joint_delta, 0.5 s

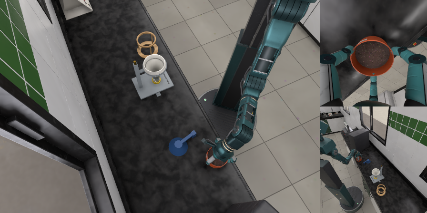R joints 0 20 82 -24 -69 -142, 549 -42 54, 0 0 -100, -81 58 0, 97, tips 0 -61 152, 48 28 152, -46 27 152. Torso joints 841. Base. Camera 871 -176 1227, -37 -18 -91, -35 94 -4

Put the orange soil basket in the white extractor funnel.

R579498660482331485485t500514500i478488497m521489497 B500500500
